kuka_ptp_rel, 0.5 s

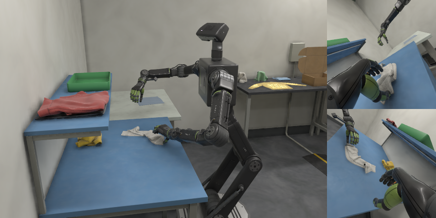R joints 49 67 -50 74 125 -67 -76, 495 -375 972, 11 22 -97, 40 88 25, 51, tips 15 14 124, 21 80 125, 4 80 125, -13 81 121, -28 82 110. L joints 21 52 -68 114 3 1 36, 354 35 857, 30 -54 -79, -37 69 -62, 60, tips 16 -10 124, 21 -84 126, 4 -84 125, -13 -85 122, -28 -87 110. Torso joints 477. Base. Camera 446 1651 1574, -6 -95 -31, -100 7 -1

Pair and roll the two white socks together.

R: GRIP(51.0)
L: PTP_REL {A1 1.59, A2 0.27, A3 -1.52, A4 0.52, A5 0.48, A6 -1.72, A7 0.58}
L: GRIP(46.3)
L: SET_thumb({thumb_x 0.5, thumb_y -19.5, thumb_z -1.1})
L: SET_index({index_x -0.5, index_y 8.2, index_z -0.5})
L: SET_middle({middle_x 0.0, middle_y 3.9, middle_z -0.5})
L: SET_ring({ring_x -0.1, ring_y 5.3, ring_z 0.0})
L: SET_little({little_x -0.1, little_y 6.0, little_z 0.0})
